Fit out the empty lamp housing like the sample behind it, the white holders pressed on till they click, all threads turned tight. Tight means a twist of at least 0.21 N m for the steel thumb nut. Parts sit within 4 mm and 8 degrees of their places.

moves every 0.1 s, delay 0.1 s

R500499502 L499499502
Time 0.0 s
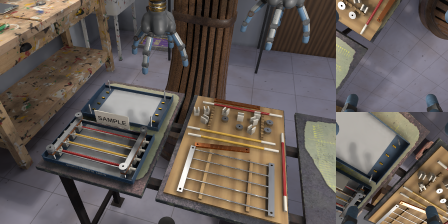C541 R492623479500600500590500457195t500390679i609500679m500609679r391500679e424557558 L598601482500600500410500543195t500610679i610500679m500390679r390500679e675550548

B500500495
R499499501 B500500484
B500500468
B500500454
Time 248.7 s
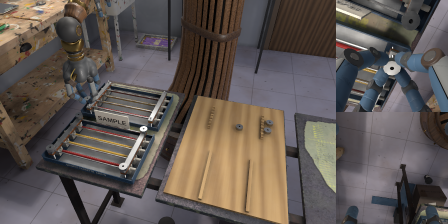C541 R396622612500600500563500423195t500390679i609500679m500609679r391500679e409564715 L420658459501600500434500425020t500520679i520500678m500480679r480500678e455531541

hold
L501499500
L501500500500498500500
L501500500500495500500
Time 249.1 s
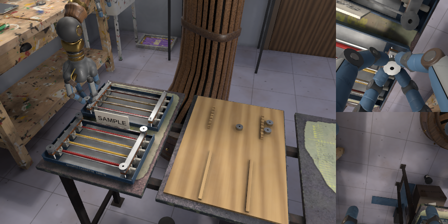C541 R396622612500600500563500423195t500390679i609500679m500609679r391500679e410564715 L420658459500600500434500425020t500520679i520500678m500480679r480500678e455531541

L501500499500493500500
L501500499500491500500
L501502500500493500500
L501505500
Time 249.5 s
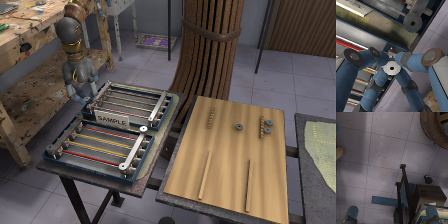C541 R396622612500600500563500423195t500390679i609500679m500609679r391500679e410564715 L420659459500600500444500417020t500520679i520500678m500480679r480500678e455533541

L502505499
L502504499
L502502500
L502502500
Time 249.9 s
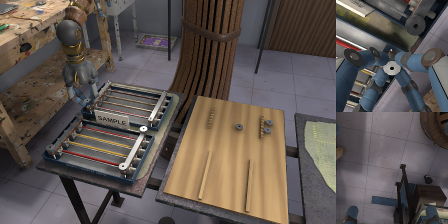C541 R396622612500600500563500423195t500390679i609500679m500609679r391500679e410564715 L420661459501600500444500417020t500520679i520500678m500480679r480500678e455535540

L501503500i481500490m502522487
L501503500
L501502500
L502503500
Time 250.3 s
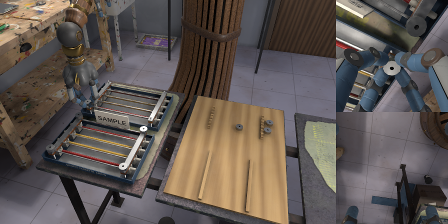C541 R396622612500600500563500423195t500390679i609500679m500609679r391500679e410564715 L420662459501600500444500417020t500520679i520500679m500480679r481500678e456536540

L502503500e501502495
L502503500
L502504500
hold
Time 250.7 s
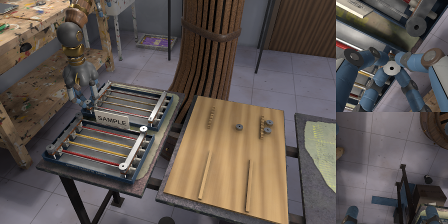C541 R396622612500600500563500423195t500390679i609500679m500609679r391500679e409565714 L420662459500600500444500417020t500520679i520500679m501481679r481500678e456535539

hold
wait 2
L502502500
L502501501
L503501501
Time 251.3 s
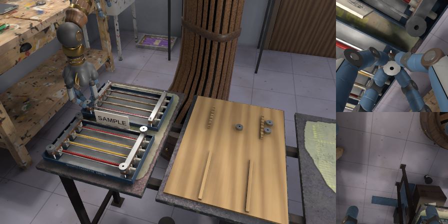C541 R396622612500600500563500423195t500390679i609500679m500609679r391500679e409565714 L420662459500600500444500417020t500520679i520500679m501481679r481500678e456535539

L503500500
L502499499
L501500499
L501499500
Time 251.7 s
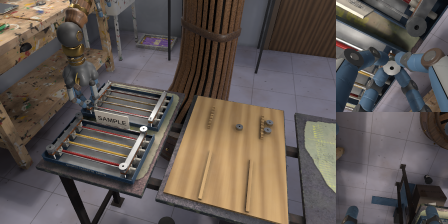C541 R396622612500600500563500423195t500390679i609500679m500609679r391500679e409565714 L420662459500600500444500417020t500520679i521500679m501481679r481500678e455535540

L501498501
L500500502
Lt500485491i480500488m501521488r518500490
L502501500
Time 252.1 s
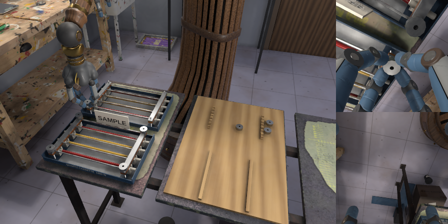C541 R396622612500600500563500423195t500390679i609500679m500609679r391500679e409564714 L419662459500600500444500417020t500520679i521500679m501481679r481500678e455535540

L502502500
hold
L501501499
L502500500
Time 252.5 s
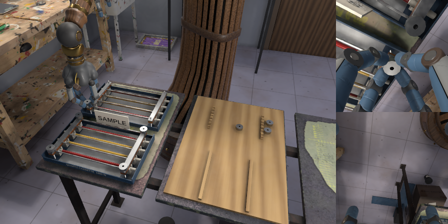C541 R396622612500600500563500423195t500390679i609500679m500609679r391500679e409564714 L419662459500600500444500417020t500520679i520500678m500481679r481500678e456535540

L503499501
hold
L503498501
hold
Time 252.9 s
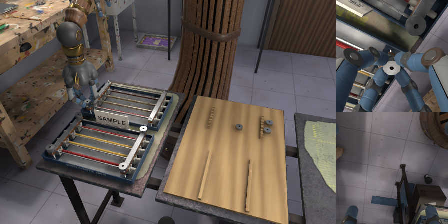C541 R396622612500600500563500423195t500390679i609500679m500609679r391500679e409565714 L419662459501600500444500417020t500520679i520500678m500481679r481500678e455535540

L502500500
L502502500
L502502499
L501502500
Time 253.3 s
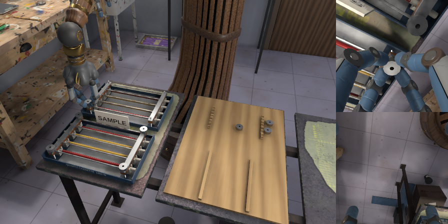C541 R396622612500600500563500423195t500390679i609500679m500609679r391500679e409564715 L420662460500600500444500417020t500520679i520500678m500481679r481500678e455535540

hold
L502500498
L503500498
L502500499
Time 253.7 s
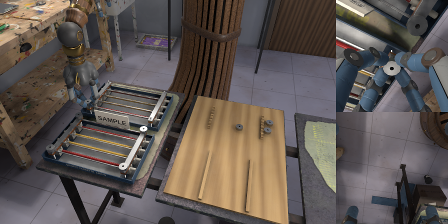C541 R396622612500600500563500423195t500390679i609500679m500609679r391500679e409564714 L420662459501600500444500417020t500520679i520500678m500480679r481500678e455535540

L501498498
L502499498
L502499499
L500497500
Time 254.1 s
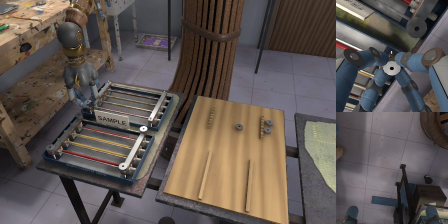C541 R396622612500600500563500423195t500390679i609500679m500609679r391500679e409565714 L420662459501600500444500417020t500520679i520500678m500481679r481500678e456535540

L500498500
L501500500
L502502500
L501502500
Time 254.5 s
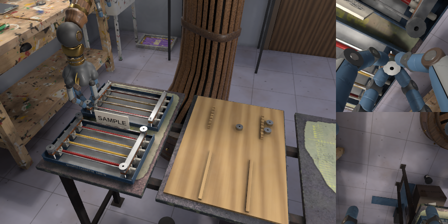C541 R396622612500600500563500423195t500390679i609500679m500609679r391500679e409564715 L420662459501600500444500417020t500520679i520500678m500481679r481500678e456536540

L501502500
L502502500
L502501500
L500500500
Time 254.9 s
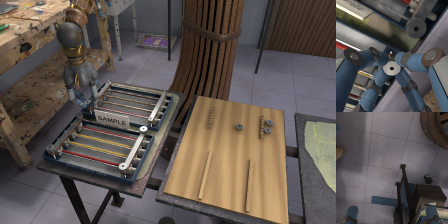C541 R396622612500600500563500423195t500390679i609500679m500609679r391500679e409564714 L420662459500600500444500417020t500520679i520500678m500481679r481500678e456536539

hold
L500499500
L500498501
L500499501
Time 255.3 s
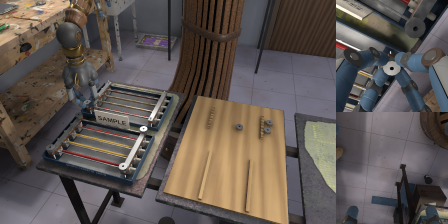C541 R396622612500600500563500423195t500390679i609500679m500609679r391500679e409565714 L419662459501600500444500417020t500520679i520500678m500480679r481500678e456536540

L501498501
L501498501
L501499501
L502501500
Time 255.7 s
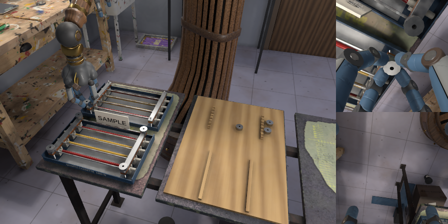C541 R396622612500600500563500423195t500390679i609500679m500609679r391500679e409564715 L419662459501600500444500417020t500520679i520500678m500480679r481500678e456536540

L502501500
L502501500
L502502500
L502502499
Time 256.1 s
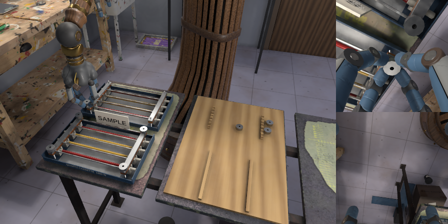C541 R396622612500600500563500423195t500390679i609500679m500609679r391500679e409564715 L419662459500600500444500417020t500520679i520500678m500481679r481500678e456536540

L503501499
L503500501
hold
L503500501
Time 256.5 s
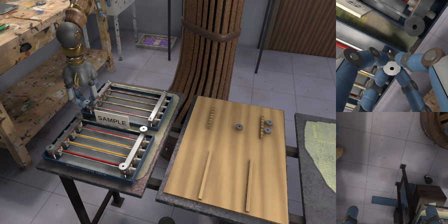C541 R396622612500600500563500423195t500390679i609500679m500609679r391500679e409565714 L419662459500600500444500417020t500520679i520500678m500481679r480500678e456536540

L503498502
L503499502
L502499501
L502498500
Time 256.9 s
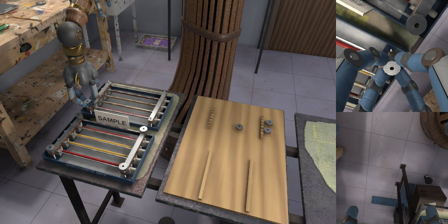C541 R396622612500600500563500423195t500390679i609500679m500609679r391500679e409565714 L420662460500600500445500417020t500520679i520500678m500481679r480500678e455536541

hold
L501500500
L502501500
L502502500
